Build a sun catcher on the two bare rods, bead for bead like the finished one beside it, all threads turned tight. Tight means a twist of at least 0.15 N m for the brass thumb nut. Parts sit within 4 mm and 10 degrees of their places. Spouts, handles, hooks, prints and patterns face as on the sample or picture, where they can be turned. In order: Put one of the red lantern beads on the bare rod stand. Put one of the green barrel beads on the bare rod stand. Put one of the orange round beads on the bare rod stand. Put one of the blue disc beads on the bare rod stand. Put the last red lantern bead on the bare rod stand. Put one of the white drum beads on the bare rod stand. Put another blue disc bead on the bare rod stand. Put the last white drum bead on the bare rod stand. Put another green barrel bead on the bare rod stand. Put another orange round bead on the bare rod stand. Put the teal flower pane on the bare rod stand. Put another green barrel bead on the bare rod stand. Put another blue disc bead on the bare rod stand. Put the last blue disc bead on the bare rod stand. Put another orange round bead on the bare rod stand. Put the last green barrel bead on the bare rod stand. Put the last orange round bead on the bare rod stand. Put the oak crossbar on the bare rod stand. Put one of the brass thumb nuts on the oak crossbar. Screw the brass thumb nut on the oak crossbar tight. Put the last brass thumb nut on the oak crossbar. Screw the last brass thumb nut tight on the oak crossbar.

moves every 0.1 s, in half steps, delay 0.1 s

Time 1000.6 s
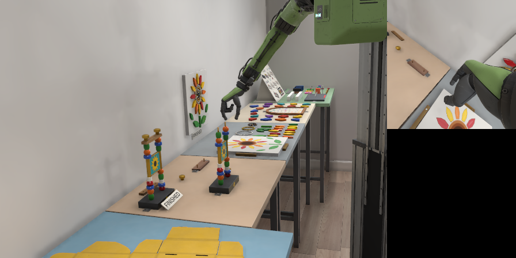C513 R528592706501599486401503512019t515523625i516571625m506543574r490540566e590490683

B500500586
B500500582
B500500579
B500500577
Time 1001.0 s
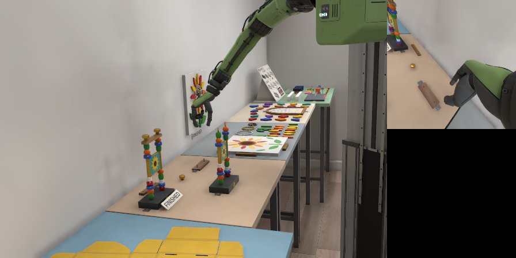C513 R497592679505599486401503488019t515523625i516571625m506543574r490540566e562490671

R503500501 B500500573
B499500569
B500500565
B500501561
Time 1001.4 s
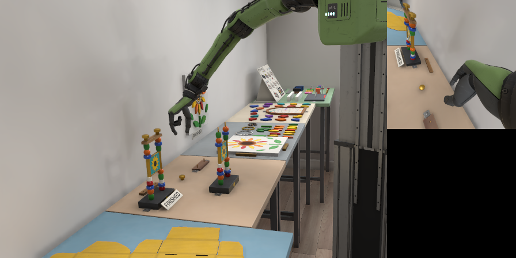C513 R475592649508599488406503466019t515523625i516571625m506543574r490540566e542490657

B500501556
R500500500 B499501550
B500501545
B500501540
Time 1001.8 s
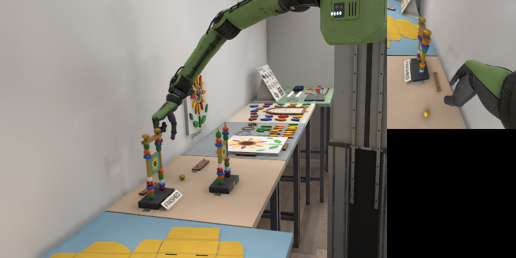C513 R465592627509599489412503453019t515523625i516571625m506543574r490540566e529490643

B500501535
R500500500 B500501529
R501500502 B500501523
B500501516
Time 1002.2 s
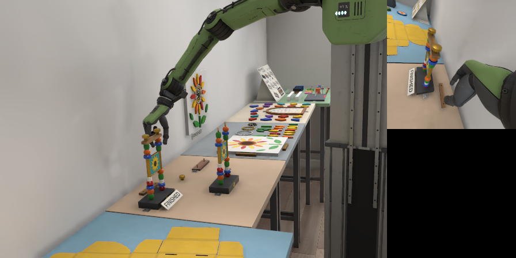C513 R460592615510599490415503447019t515523625i516571625m506543574r490540566e523490635

R500500504 B499501511
hold
hold
hold
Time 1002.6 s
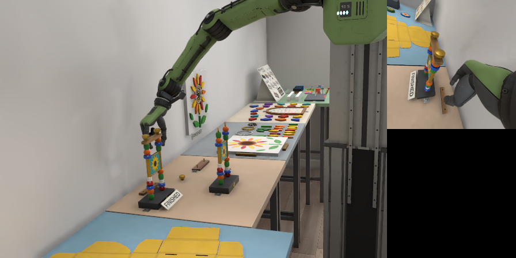C513 R459592613510599490416503445019t515523625i516571625m506543574r490540566e522491633

hold
R489488509500496500500t500504500i499497500 B500500500
R479476516501494502500t500506500i499496500
R477472520499494503500i500495500
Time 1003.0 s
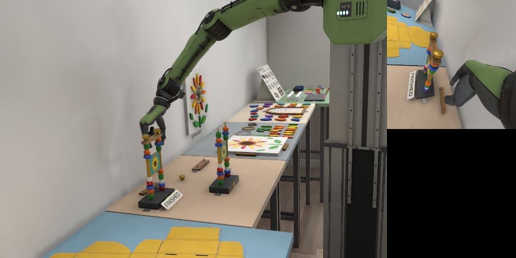C513 R457589615510599490418502443014t515527625i515568625m506543574r490540566e521490632

R484478516499494503500t500505500i500495500
R492486509t500504500i500495500
R497494502t500504500i500495500
Rt500505500i501495500
